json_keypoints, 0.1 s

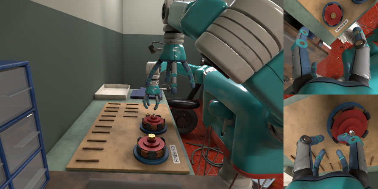R 392 -244 876, 0 -1 -100, 86 51 -1, 49, tips 0 -31 122, 31 0 123, 0 31 123, -32 0 123. L 353 103 1092, 0 0 -100, 0 -100 0, 126, tips 0 73 123, 73 0 123, 0 -73 123, -73 0 123. Base. Camera 435 631 1223, 2 -95 -31, -100 -3 2
{"right": {"points": [391.7, -243.2, 995.7, 362.2, -261.9, 875.9, 421.3, -227.0, 875.5], "thumb": [0.0, -30.9, 122.5], "index": [31.2, 0.0, 122.6], "middle": [0.0, 31.1, 122.6], "ring": [-31.6, 0.0, 123.0]}, "left": {"points": [352.9, 103.2, 1211.7, 352.6, 30.1, 1091.8, 352.5, 176.2, 1091.7], "thumb": [0.0, 72.7, 123.1], "index": [72.8, 0.0, 123.1], "middle": [0.0, -72.8, 123.1], "ring": [-72.8, 0.0, 123.1]}, "base": [0.0, 0.0, 0.000]}

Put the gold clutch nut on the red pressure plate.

{"right": {"points": [393.8, -256.9, 995.2, 367.9, -279.7, 875.2, 420.8, -235.7, 875.2], "thumb": [0.0, -31.0, 122.5], "index": [31.9, 0.0, 122.6], "middle": [0.0, 31.2, 122.5], "ring": [-31.9, 0.0, 122.9]}, "left": {"points": [352.6, 103.1, 1211.8, 352.5, 30.0, 1091.8, 352.4, 176.1, 1091.7]}, "base": [0.1, 0.0, 0.000]}
